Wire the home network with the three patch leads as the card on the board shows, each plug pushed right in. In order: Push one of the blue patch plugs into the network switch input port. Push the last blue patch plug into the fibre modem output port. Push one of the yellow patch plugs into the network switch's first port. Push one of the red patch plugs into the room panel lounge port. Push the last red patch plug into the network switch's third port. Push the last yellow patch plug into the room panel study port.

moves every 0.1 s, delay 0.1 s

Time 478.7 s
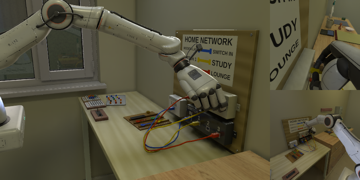C515 R575572447545588514529500404000t521552653i526583656m509564589r486561579l469560571e435488453

R499500500500495500500
R498499500500495500500
hold
hold
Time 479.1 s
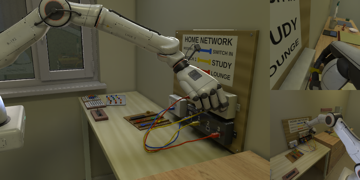C515 R574572447544588517536500407000t522552654i526583656m509564589r486561579l469560571e433486452

Rt503512494i502488494
Rt501504498i501496498
R499498500t500499500i500501500
R497497500t500498500
R491492497t500498500i500502500
R483486494t500498500i500502500
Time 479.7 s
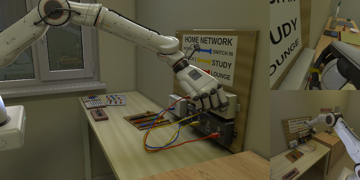C515 R574571447544588517536500407003t522550654i525584656m509564589r486561579l469560571e432485451

R473478490t500495500i499505500m500499502r500499502l500499502
R466476487t501494501i499506500m500499508l501496504
R462475485t502495501m500499508r500497509l501498505
R460477484m500500509r500498506l501498508
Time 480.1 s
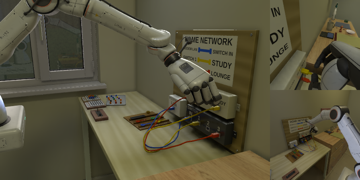C515 R564563444544588517537500407010t522545654i525589656m509563592r486560581l469558573e423474449

R465480486m500499508r500496506l501499507
R473485489m500499507r500498505l501499505
R484492494m500500503
Rm500500502l501500502
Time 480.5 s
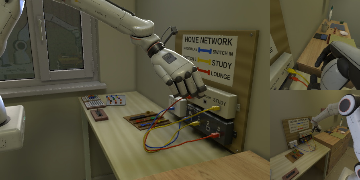C515 R549555438545588517537500407013t524542655i525591656m509562604r486556590l469556582e409463446

Rr500501502
Rr500501502
Rr500501502l500500501
hold
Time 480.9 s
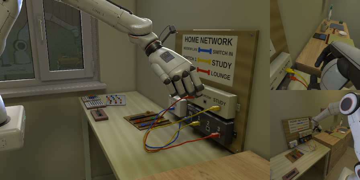C515 R548555437544588517536500407013t524542655i525591656m509562605r486557593l470556584e408462446

hold
hold
hold
hold
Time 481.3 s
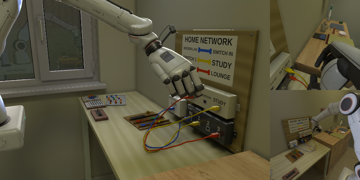C515 R548555437544588517536500407013t524542655i525591656m509562605r486557594l470555585e408462446

hold
hold
hold
hold
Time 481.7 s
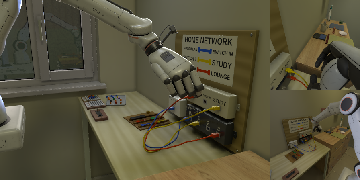C515 R548555437544588517536500407013t524542655i525591656m509562605r486557594l470555585e408462446

done
